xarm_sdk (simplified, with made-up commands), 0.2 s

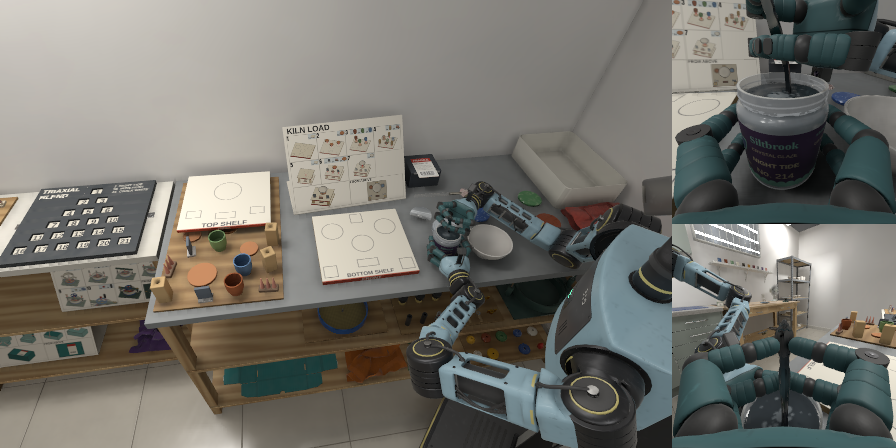R 446 -200 147, 14 99 9, 99 -14 0, 7, tips 19 -11 109, 19 12 109, -19 6 106, -19 -5 105. L 435 -224 52, 59 -80 -9, -80 -59 0, 77, tips 19 45 131, 19 -48 131, -19 -48 131, -19 45 131. Base. Camera 302 613 918, 38 -58 -72, -83 -56 2
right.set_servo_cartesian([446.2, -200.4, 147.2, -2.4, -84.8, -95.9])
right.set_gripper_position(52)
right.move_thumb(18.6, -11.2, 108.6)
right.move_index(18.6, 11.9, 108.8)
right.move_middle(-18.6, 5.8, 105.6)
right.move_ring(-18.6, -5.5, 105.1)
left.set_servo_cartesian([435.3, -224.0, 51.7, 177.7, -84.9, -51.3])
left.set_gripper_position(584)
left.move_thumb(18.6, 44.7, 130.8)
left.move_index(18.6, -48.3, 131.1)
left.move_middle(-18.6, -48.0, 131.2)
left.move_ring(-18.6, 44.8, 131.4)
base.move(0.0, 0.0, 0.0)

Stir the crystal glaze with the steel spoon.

right.set_servo_cartesian([453.7, -181.8, 147.3, -2.4, -84.8, -95.9])
right.set_gripper_position(0)
right.move_thumb(18.6, -3.7, 103.4)
right.move_index(18.6, -0.1, 98.9)
right.move_middle(-18.6, 0.4, 100.9)
right.move_ring(-18.6, -0.3, 101.7)
left.set_servo_cartesian([435.4, -223.8, 51.7, 177.3, -85.0, -50.9])
left.set_gripper_position(472)
left.move_thumb(18.6, 17.9, 127.0)
left.move_index(18.6, -5.3, 123.0)
left.move_middle(-18.6, -6.0, 123.2)
left.move_ring(-18.6, 3.9, 122.4)
base.move(-0.1, -0.2, 0.0)
